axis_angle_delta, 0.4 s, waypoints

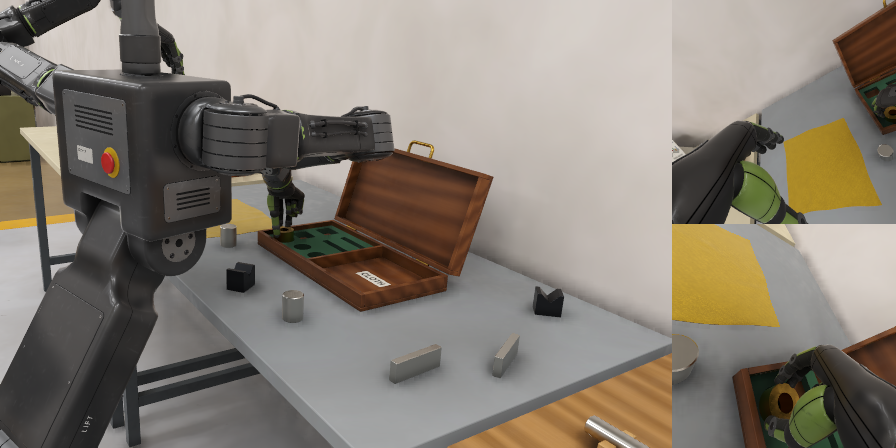R 460 129 51, 1 -3 -100, 86 51 -1, 39, tips 15 20 124, 25 71 125, 6 76 125, -10 43 56, -22 42 51. L 310 398 404, 0 0 -100, -100 0 0, 96, tips 15 12 123, 21 -106 124, 4 -106 125, -13 -107 122, -28 -104 102. Base. Camera -559 -951 522, 72 63 -29, 67 -74 4

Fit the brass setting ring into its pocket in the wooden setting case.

right position: 0.0 0.0 -0.9; rotation: -0.42 -0.90 0.12 0.1; gripper: 2.4; thumb: 0.4 3.8 -1.3; index: -0.3 -2.0 -0.6; middle: 0.0 -2.0 -0.7; ring: 0.0 -0.1 0.0; little: 0.0 0.0 0.0
left position: 0.0 0.0 0.0
base: 0.0 0.0 0.0
